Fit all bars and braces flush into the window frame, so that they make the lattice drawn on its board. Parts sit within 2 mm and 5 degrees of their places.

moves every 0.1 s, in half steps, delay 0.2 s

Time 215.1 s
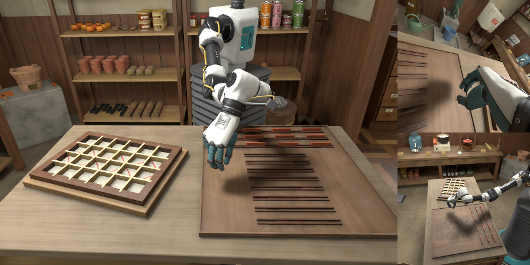C530 R518616410500600500439500421016t515532625i521563625m504562625r491538559l479538555e518596504

B459494583
B461495578
B463495574
B466496569
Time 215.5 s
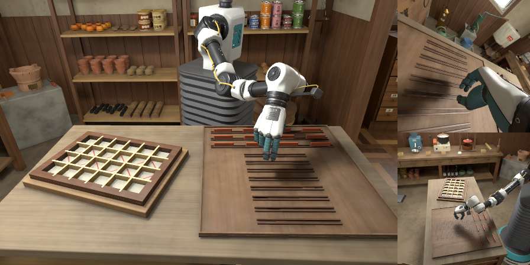C530 R554616421500600500460500408016t515532625i521563625m504562625r491538559l479538555e531595512

R500496502 B469496563
B473497556
B476497548
B480498541
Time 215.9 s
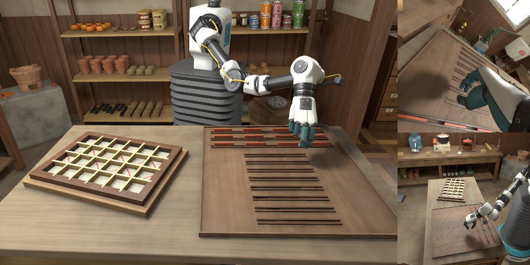C530 R581616436500600500480500402016t515531625i521563625m504562625r491538559l479538555e540595521

B484499532
B488499523
B492499515
hold
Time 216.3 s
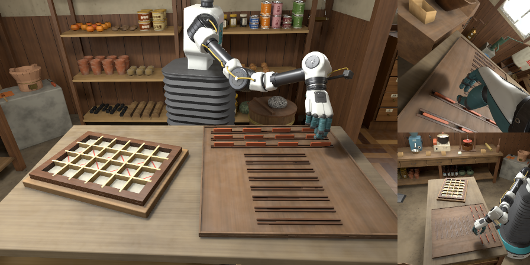C530 R596616448500600500492500400016t515532625i521563625m504562625r491538559l479538555e545595527

hold
hold
hold
hold
